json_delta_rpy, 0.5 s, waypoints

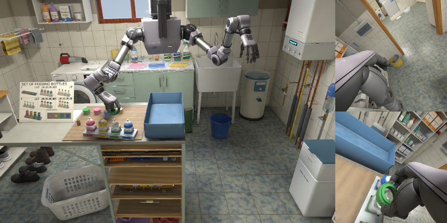R 534 -398 179, 0 1 -100, 43 90 1, 48, tips 15 16 124, 23 79 125, 5 78 125, -12 43 56, -28 40 51. L 593 425 471, 0 0 -100, -100 0 0, 96, tips 15 12 123, 26 -105 124, 5 -106 125, -16 -106 122, -40 -102 103. Base. Camera 1880 -245 851, -88 13 -47, 16 99 -3

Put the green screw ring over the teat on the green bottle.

{"right": {"position": {"x": 20.1, "y": 2.0, "z": -47.0}, "rotation": {"roll": -0.2, "pitch": 0.0, "yaw": 5.6}, "grip": 0.34, "thumb": {"thumb_x": 1.4, "thumb_y": 21.1, "thumb_z": -4.0}, "index": {"index_x": -0.9, "index_y": -12.1, "index_z": -1.2}, "middle": {"middle_x": 0.0, "middle_y": -11.1, "middle_z": -2.5}, "ring": {"ring_x": 0.2, "ring_y": -0.5, "ring_z": 0.4}, "little": {"little_x": 0.1, "little_y": 0.4, "little_z": -0.4}}, "left": {"position": {"x": -0.1, "y": 0.1, "z": -0.1}, "rotation": {"roll": -0.1, "pitch": 0.0, "yaw": 0.0}, "thumb": {"thumb_x": 0.0, "thumb_y": -0.1, "thumb_z": 0.0}, "index": {"index_x": 0.0, "index_y": 0.1, "index_z": 0.0}, "middle": {"middle_x": 0.0, "middle_y": 0.1, "middle_z": 0.0}}, "base": {"forward": 0.1, "left": 0.0, "turn_left": 0.0}}
